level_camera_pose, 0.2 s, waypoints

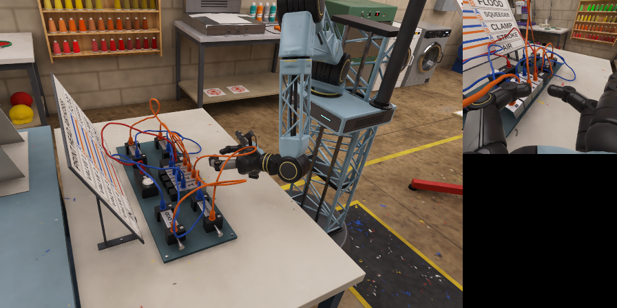R 3 605 934, -83 24 51, 53 2 85, 27, tips 0 -27 158, 30 125 157, 0 24 160, -30 124 157. Base. Camera 746, 4 54 84, 100 -8 0
R501651484417524551553502585027t500500500i500500500m500500500r500500500 B500500500

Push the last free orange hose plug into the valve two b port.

R520648493418525552554501584027t500501500i500499500
